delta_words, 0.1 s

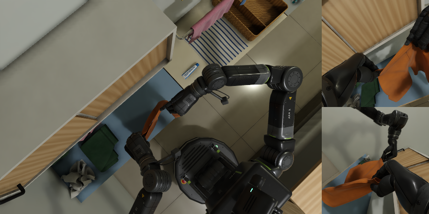R 52 857 99, -45 89 1, -54 -27 -80, 0, tips 13 29 122, 21 41 122, 4 44 124, -13 51 123, -27 89 109. L -79 848 -14, -6 96 28, 66 24 -71, 0, tips 21 -45 124, 20 -55 127, 5 -41 123, -12 -47 122, -28 -49 110. Base. Camera 1179, 0 99 12, 100 0 0

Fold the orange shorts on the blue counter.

R right 1 up 1 away 4 cw 1t504517495i498491495m501495496r501493496l499499500 L left 3 down 1 near 3 tipaway 0t499471484i498523490m500504498r500500500l500500500 B500500500
